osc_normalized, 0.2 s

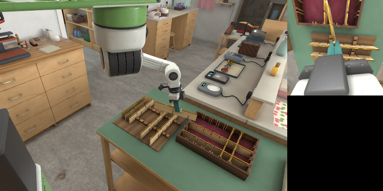R 700 110 964, 18 -21 -96, -78 -63 0, 4. Base. Camera 151 -481 1616, 39 71 -59, 89 -45 4

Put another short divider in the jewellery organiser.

[0.065, -0.108, 0.003, 0.005, 0.003, -0.240, 1.00, 0.000, 0.000, 0.000]
